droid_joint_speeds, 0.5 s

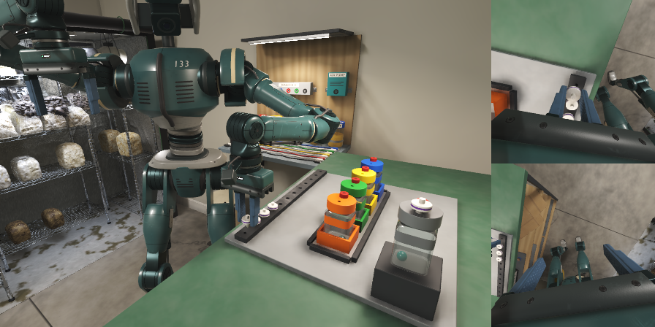R joints 114 37 -88 106 -67 100 -108, 398 -124 316, 0 0 -100, 0 -100 0, 110. L joints 47 52 -51 108 -113 100 13, 432 261 64, 1 0 -100, -55 -84 0, 25. Torso joints 441. Base. Camera 973 294 390, -94 -6 -34, -5 100 -3

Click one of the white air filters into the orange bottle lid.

[0.00, 0.00, 0.00, 0.00, 0.00, 0.00, 0.00, 0.00, 0.19, 0.32, 0.20, -0.22, 0.28, 0.14, -0.46, 0.86, 0.000, 0.000, 0.000, 0.000]
